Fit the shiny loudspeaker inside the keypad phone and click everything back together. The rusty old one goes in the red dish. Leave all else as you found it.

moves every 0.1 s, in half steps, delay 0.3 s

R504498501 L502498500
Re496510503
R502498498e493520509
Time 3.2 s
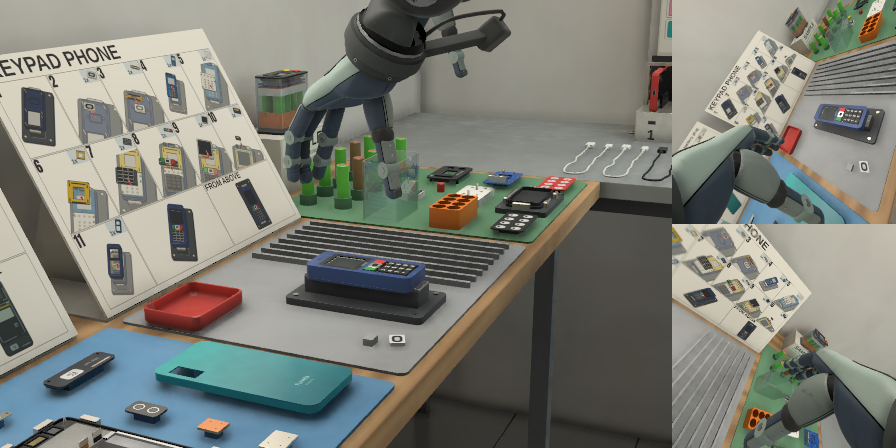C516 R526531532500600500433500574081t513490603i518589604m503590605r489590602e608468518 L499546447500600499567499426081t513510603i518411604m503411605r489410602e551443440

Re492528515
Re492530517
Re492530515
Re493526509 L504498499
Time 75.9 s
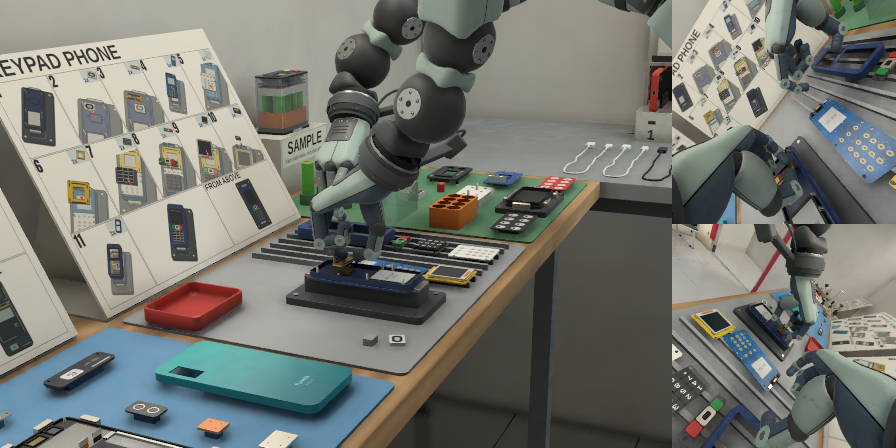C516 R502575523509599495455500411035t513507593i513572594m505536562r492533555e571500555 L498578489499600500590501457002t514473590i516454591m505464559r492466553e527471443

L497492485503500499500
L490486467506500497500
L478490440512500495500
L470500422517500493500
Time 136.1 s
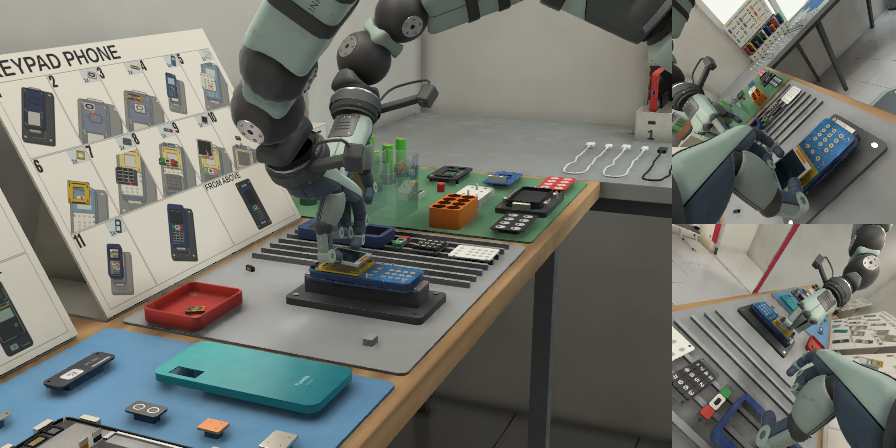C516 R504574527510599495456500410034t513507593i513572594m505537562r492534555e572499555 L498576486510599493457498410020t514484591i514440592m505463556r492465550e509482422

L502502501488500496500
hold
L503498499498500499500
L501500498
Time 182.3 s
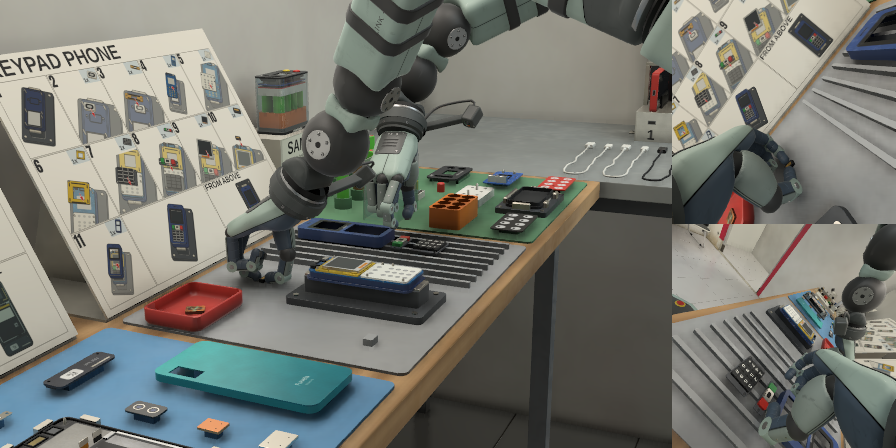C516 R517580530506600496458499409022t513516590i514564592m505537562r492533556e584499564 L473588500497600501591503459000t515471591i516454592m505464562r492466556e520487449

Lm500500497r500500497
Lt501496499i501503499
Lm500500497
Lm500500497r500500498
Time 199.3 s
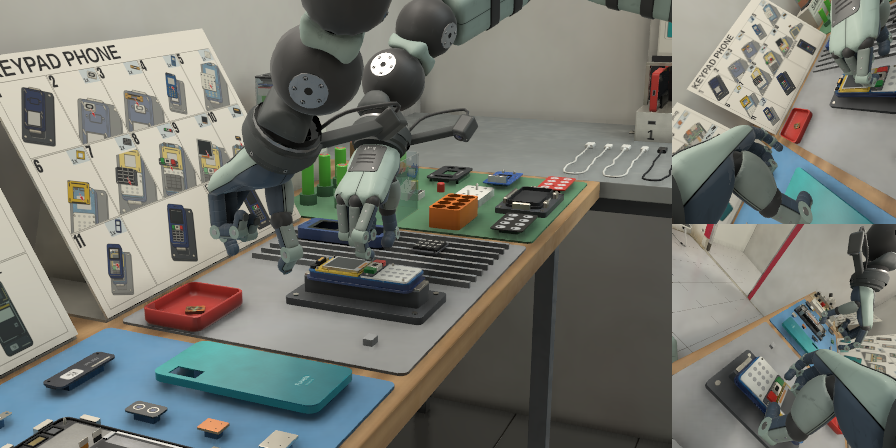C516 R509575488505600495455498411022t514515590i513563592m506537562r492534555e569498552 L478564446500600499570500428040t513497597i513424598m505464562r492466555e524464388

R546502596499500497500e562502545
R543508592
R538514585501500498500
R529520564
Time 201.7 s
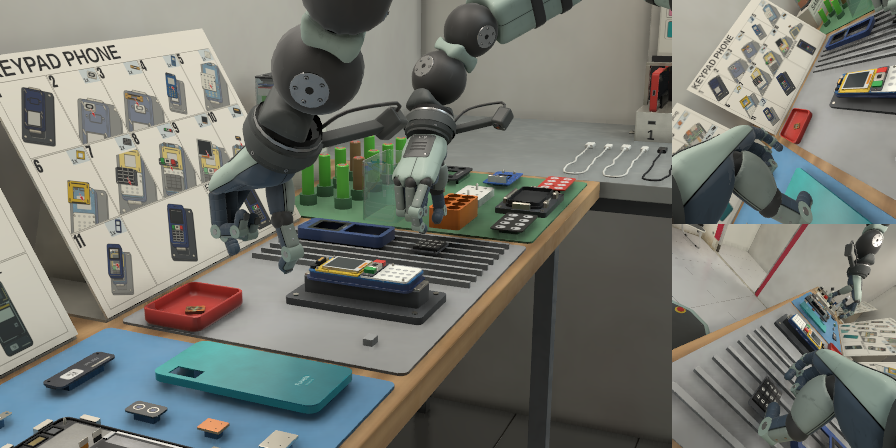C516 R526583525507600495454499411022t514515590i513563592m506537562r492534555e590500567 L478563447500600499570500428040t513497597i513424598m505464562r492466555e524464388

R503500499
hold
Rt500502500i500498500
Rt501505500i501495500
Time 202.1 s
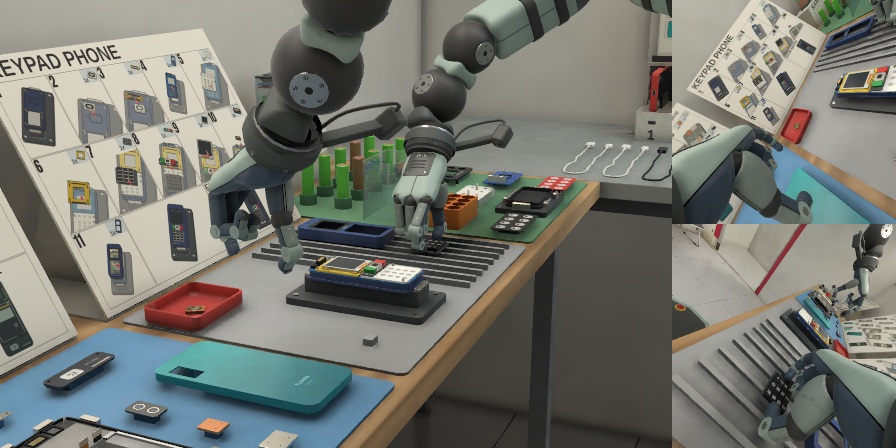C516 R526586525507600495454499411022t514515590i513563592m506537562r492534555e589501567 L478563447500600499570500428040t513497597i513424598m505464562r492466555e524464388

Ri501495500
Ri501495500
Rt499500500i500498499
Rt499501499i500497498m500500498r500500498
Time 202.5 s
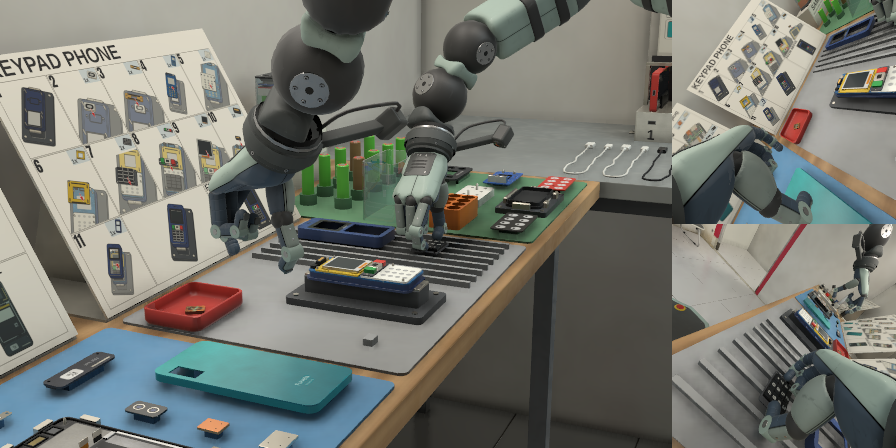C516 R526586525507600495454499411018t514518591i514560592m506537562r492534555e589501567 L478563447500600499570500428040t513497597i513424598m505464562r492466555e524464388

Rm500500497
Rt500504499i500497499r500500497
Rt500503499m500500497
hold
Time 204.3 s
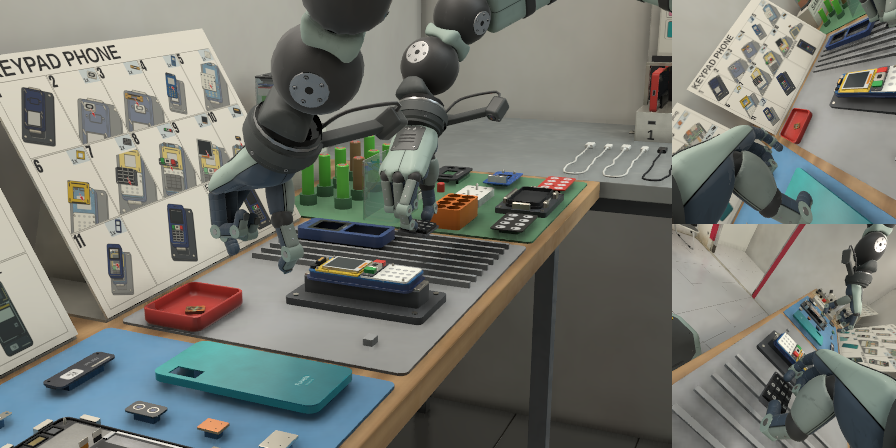C516 R519575503507600496454500411018t514518591i514560592m506537557r492535551e578496559 L478563447500600499570500428040t513497597i513424598m505464562r492466555e524464388

R481500430
R486500449
R496498473
R502498492
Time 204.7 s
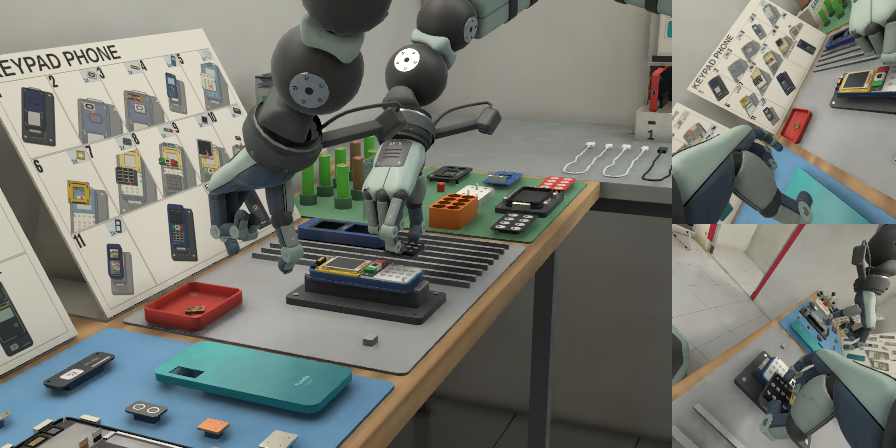C516 R514575485508600496455500411018t514518591i514560592m506537557r492535551e567497549 L478563447500600499570500428040t513497597i513424598m505464562r492466555e524464388

L504498502
hold
hold
hold
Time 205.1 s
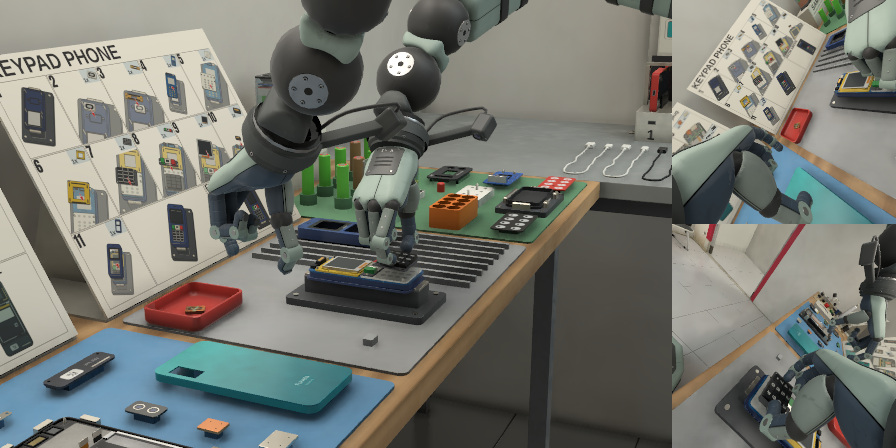C516 R513575480508600496455500411018t514518591i514560592m506537557r492535551e565497547 L478563447500600499570500428040t513497597i513424598m505464562r492466555e524464388

hold
hold
hold
R503500504
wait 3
R502500501497500496500
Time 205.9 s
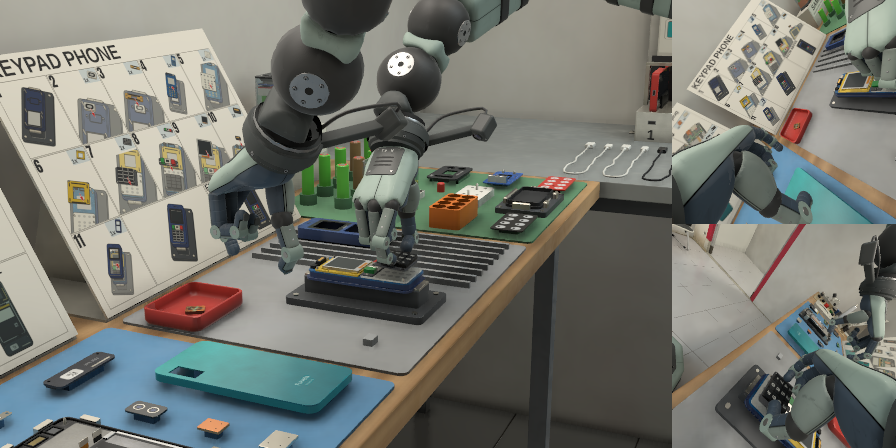C516 R513575480508600496455500411018t514518591i514560592m506537557r492535551e565497547 L478563447500600499570500428040t513497597i513424598m505464562r492466555e524464388

R502502501495502493500e498516504
R502502501493502492500
R503502504495502493500
hold
R502500501
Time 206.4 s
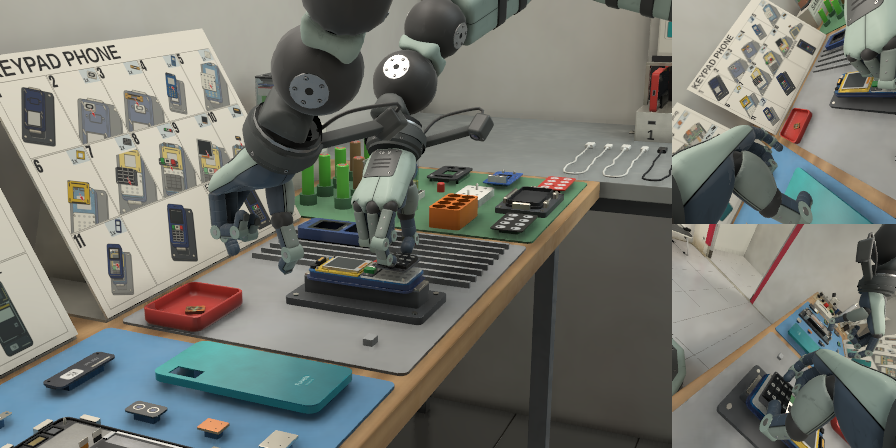C516 R513576480512599493454499411018t514518591i514560592m506537557r492535551e565499548 L478564447500600499570500428040t513497597i513424598m505464562r492466555e524464388

R503504499
R503510499
R502510501
R502508501
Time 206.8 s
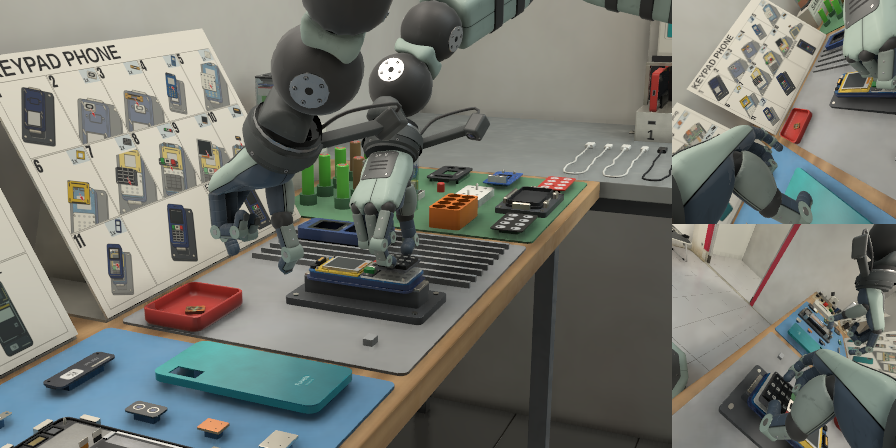C516 R513577480514599492454499411018t514518591i514560592m506537557r492535551e565500548 L478563447500600499570500428040t513497597i513424598m505464562r492466555e524464388

hold
Ri500497499
Rt500501500i500499500
Rt500499500i500501500
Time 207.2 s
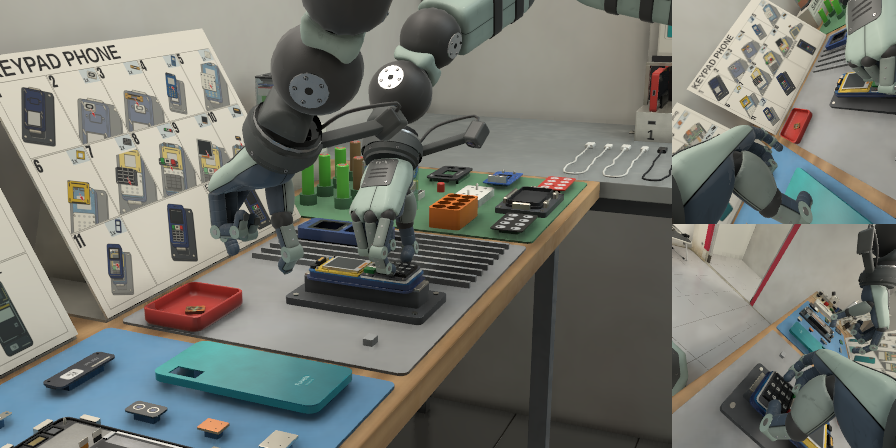C516 R513578480513599492454499411017t514518590i514560592m506537557r492535551e564501547 L478563447500600499570500428040t513497597i513424598m505464562r492466555e524464388

hold
R502500501t500498500i500501500
Rt500498500i500502500
Rt500497500i500503500
Rt500498500
Rt500499500m500500502r500500502
Rm500500504r500499503
Rr500499504
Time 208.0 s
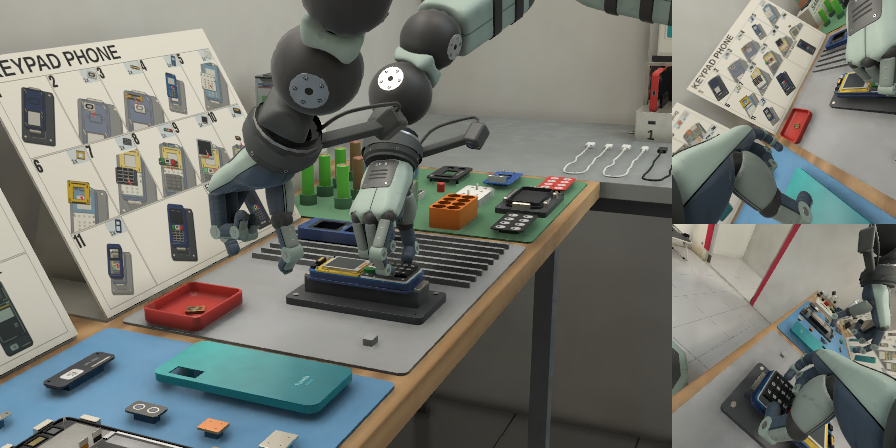C516 R513579480514599492454499411023t514515590i514564592m506537557r492535551e564501547 L478564447500600499570500428040t513497597i513424598m505464562r492466555e524464388

Rm500500503
Rr500500502
R504496502m500500501
R504486505
R504478514
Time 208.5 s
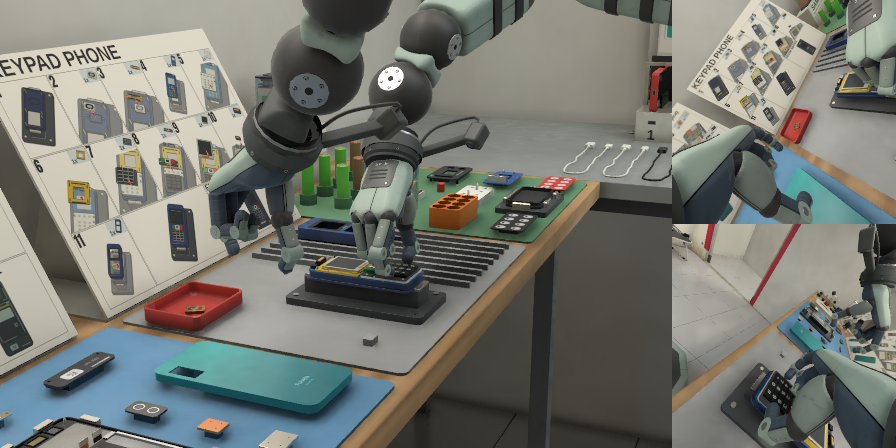C516 R513579480514599492454499411023t514515590i514564592m506537561r492534555e564501547 L478563447500600499570500428040t513497597i513424598m505464562r492466555e524464388

R497480539501500503500m500500501
R491488568502500505500
R483494591503500506500
R480496600503498506500
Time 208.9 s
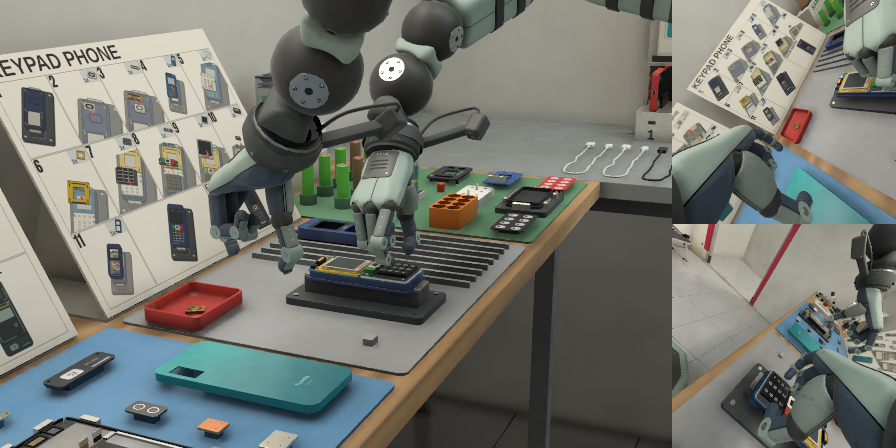C516 R513575484513599492454499411023t514515590i514564592m506537562r492534555e567499549 L478563447500600499570500428040t513497597i513424598m505464562r492466555e524464388

R479498605503498506500
R479498605505500507500e517506518
R478498604505500507500
R479500602505500507500
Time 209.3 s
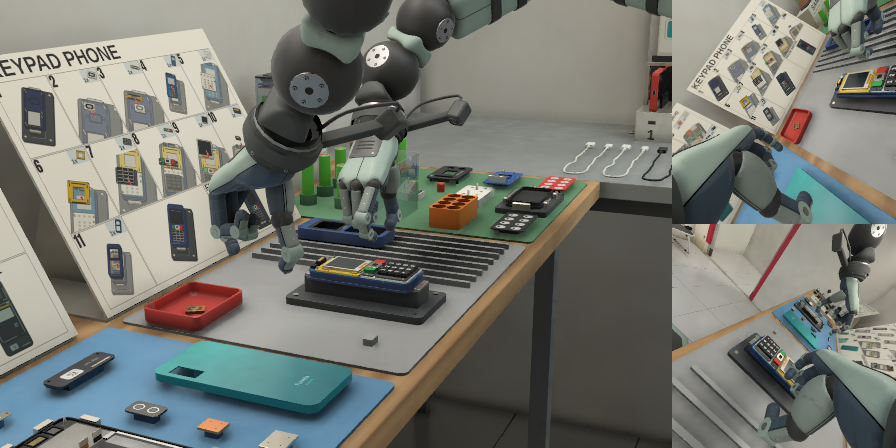C516 R508575505508599494455499411023t514515590i514564592m506537563r492534555e572497554 L478563447500600499570500428040t513497597i513424598m505464562r492466555e524464388

R480500600505500507500
R482502592505500507500
R486504572503500506500
R492508548502500505500
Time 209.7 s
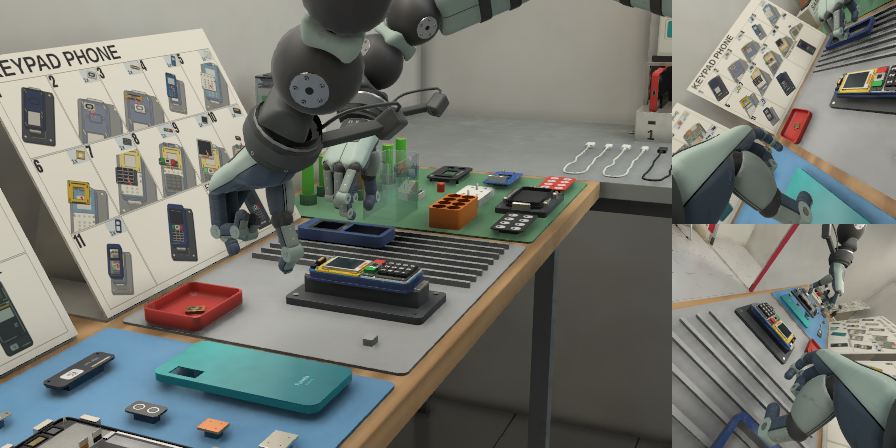C516 R503575527503600498455499411023t514515590i514564592m506537563r492534555e575498557 L478563447500600499570500428040t513497597i513424598m505464562r492466555e524464388

R497506523
hold
hold
hold
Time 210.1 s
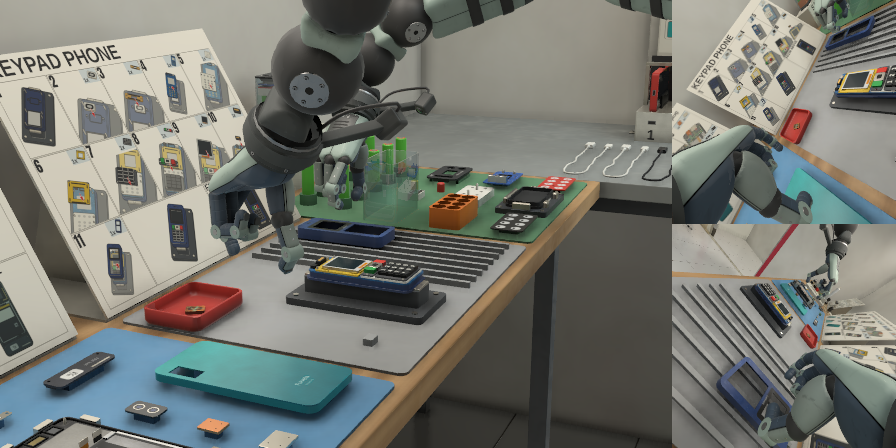C516 R500576539499600499455499411023t514515590i514564592m506537563r492534555e574500557 L478563447500600499570500428040t513497597i513424598m505464562r492466555e524464388

R503498499
hold
R503498499
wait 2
Rt500500501i500501501
Rt500496507i500506508m499501510
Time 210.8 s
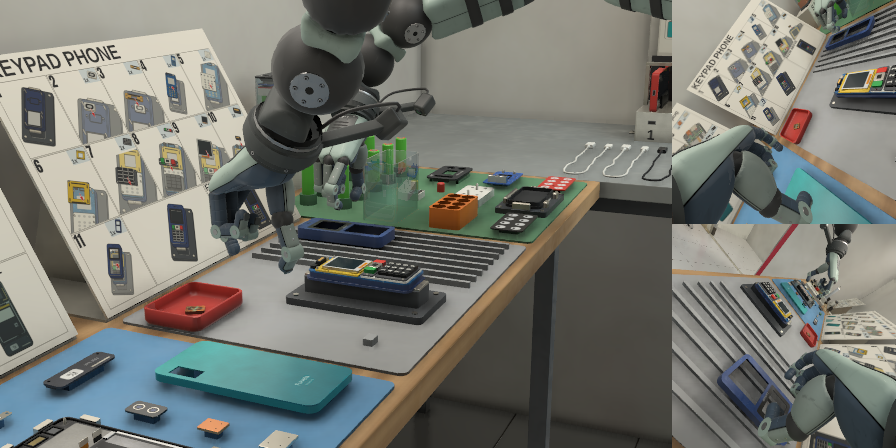C516 R500576538499600499455499411023t514515590i514564592m506537563r492534555e574500557 L478563447500600499570500428040t513497597i513424598m505464562r492466555e524464388

Rt500488513i502516513m498509528
Rt502479512i504520511m499533540
Rt500479506i505518504m500550532
Rt499487501i505509500m501545516
Rt498493499i503504500m502527503
hold
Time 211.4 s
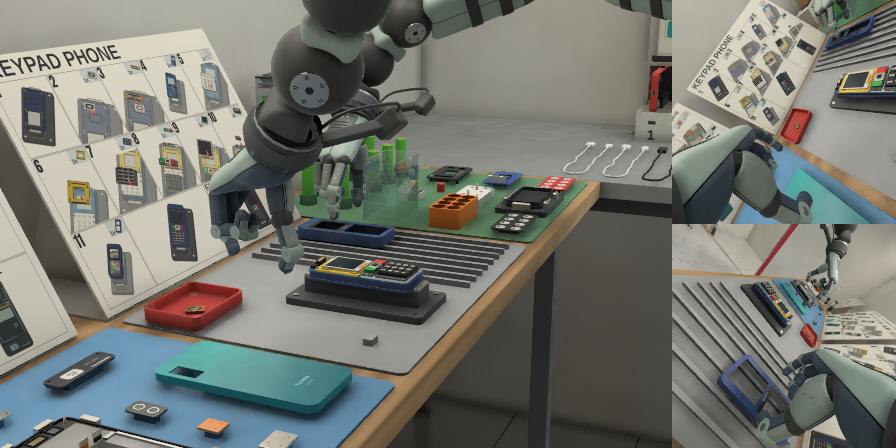C516 R500576538499600499455499411055t515500604i516583605m503552597r492534555e574500557 L478563447500600499570500428040t513497597i513424598m505464562r492466555e524464388

hold
hold
R503514499t500508501i500498500m500497499
R503530499t500511501i500495500m500493499
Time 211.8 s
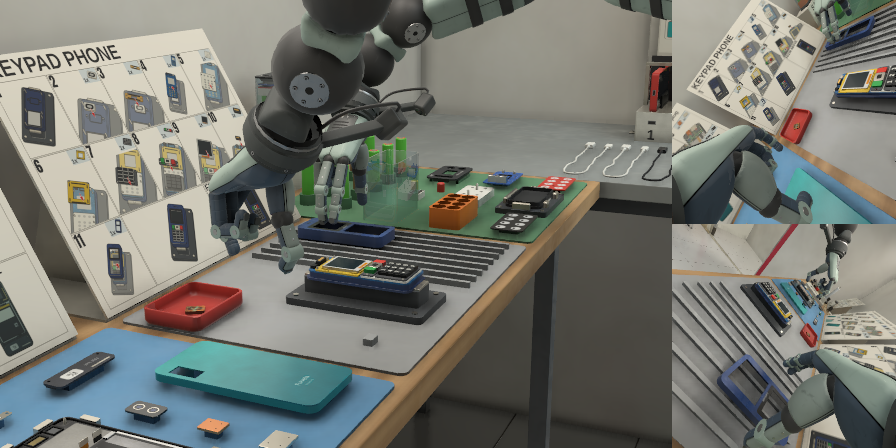C516 R500576538499600499455499411081t513489603i520588605m505589606r492534555e574500557 L478563447500600499570500428040t513497597i513424598m505464562r492466555e524464388

R503534499t500508501i500492500m500490500
R501528498t500506500i500493499m500494500
R501516498m500494500
Rt500507500i500505499m500497500
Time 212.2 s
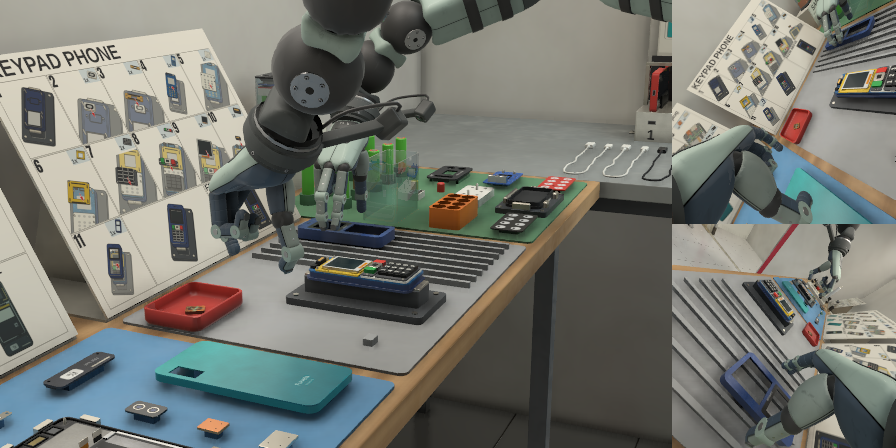C516 R500580538499600499455499411073t513497604i519582606m505585605r492534555e573503557 L478563447500600499570500428040t513497597i513424598m505464562r492466555e524464388

Rt500516500i500499501m500491500r500500498
R504498502t500502500i500497500m500498500r500500501
Rt500502500i500491500m500496500r500500501
Rt500502500i501491499m500496500r500500501
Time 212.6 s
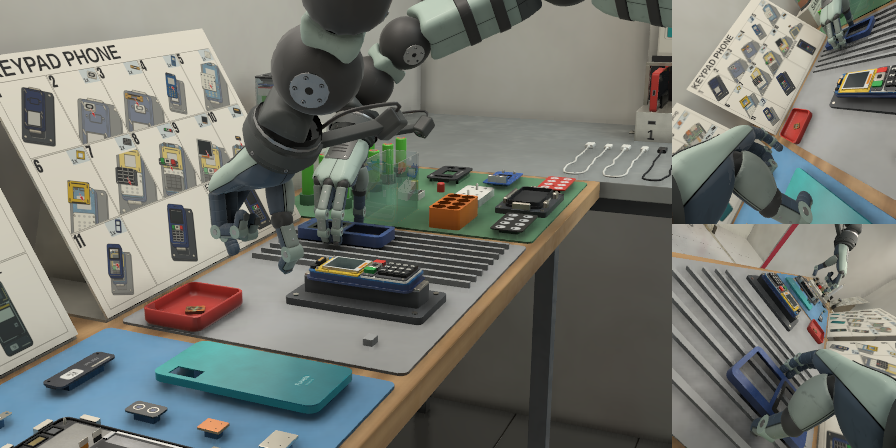C516 R500583538499600499455499411063t513503604i519580605m505578605r492534555e573504557 L478563447500600499570500428040t513497597i513424598m505464562r492466555e524464388

Ri501490500m500495500
Rt500504500i500496500m500495500
Rt500499500i500501500m500495500
Rt500505500i499497500m500498500
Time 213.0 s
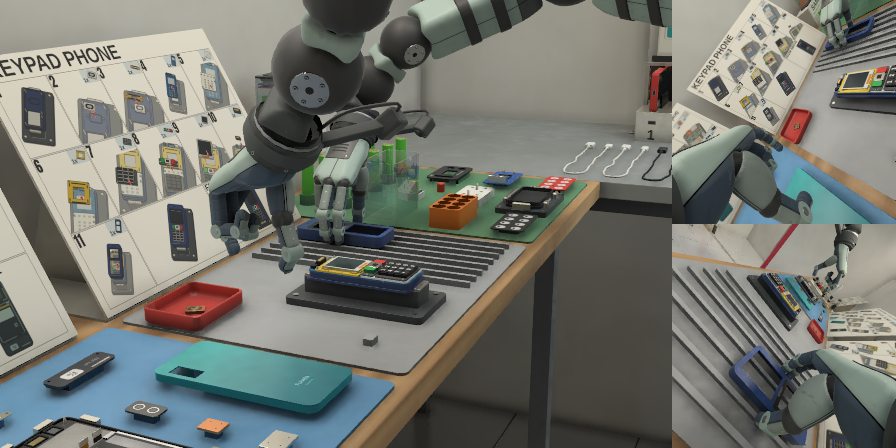C516 R500583538499600499455499411051t513508605i520571605m505572605r492534556e573504557 L478563447500600499570500428040t513497597i513424598m505464562r492466555e524464388

Rt501518498i499491499m500493499r500500498
Rt502531494i499485498m500488497
Rt502532492i499484497m499486496r500500497
Rt503533492i499482497m499484496
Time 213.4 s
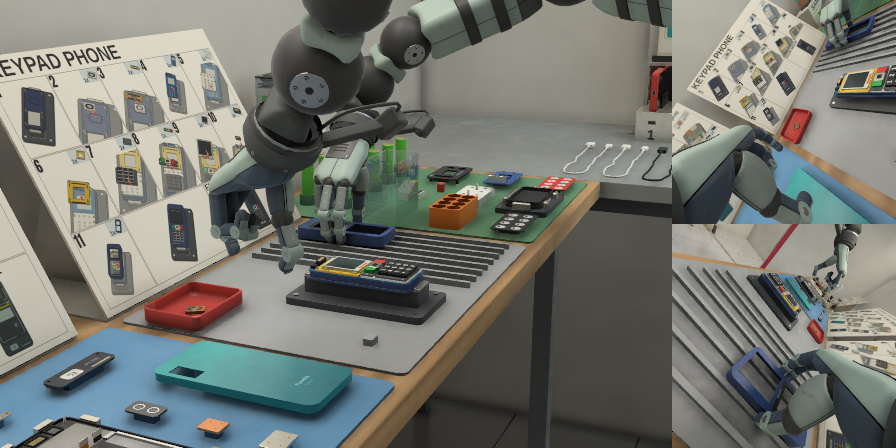C516 R500583538499600499455499411047t513509605i520569605m505569605r492534555e573504557 L478563447500600499570500428040t513497597i513424598m505464562r492466555e524464388

Rr500500498
Rr500500498
Rr500500498
hold
Rt503533491r500500498
hold
R501496498
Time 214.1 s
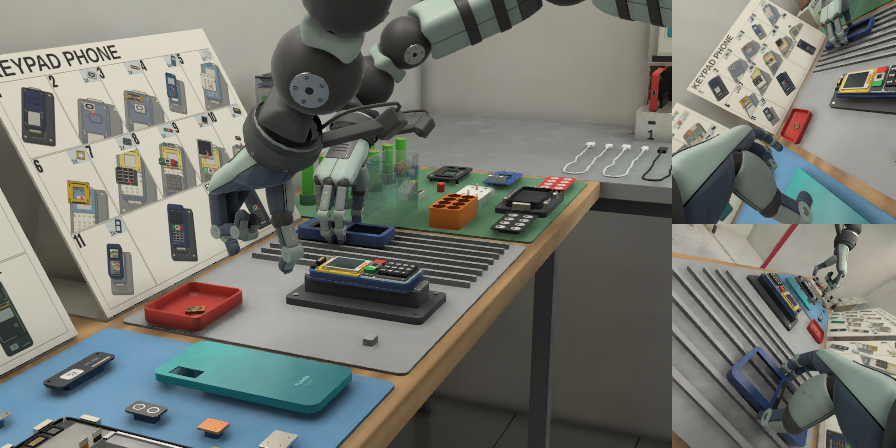C516 R500583538499600499455499411046t513510605i520568605m505569605r492534550e573504557 L478563447500600499570500428040t513497597i513424598m505464562r492466555e524464388

R501484494r500501498
R503470486
R506458467
R506452447
R508464422r500501499
R509482407e493492492
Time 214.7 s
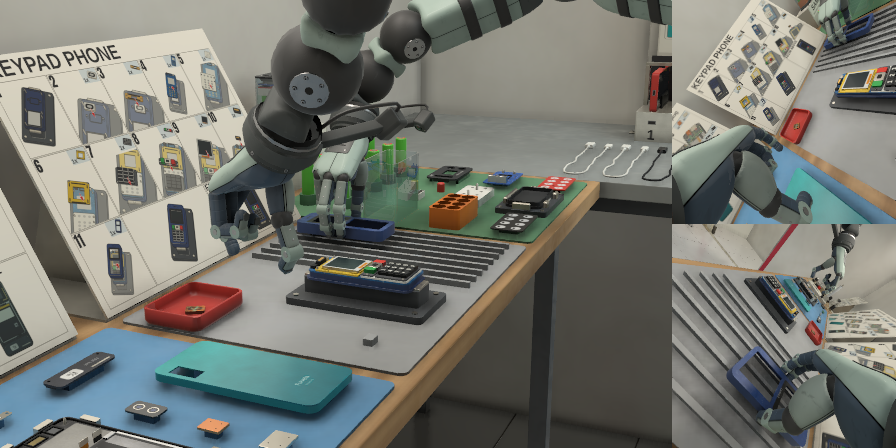C516 R500579536499600499455499411046t513510605i520568605m505569605r492535548e574500557 L478564447500600499570500428040t513497597i513424598m505464562r492466555e524464388

R509494400e486500488
R509498400e480502482
R510498398e476500478
R510500398e471502473
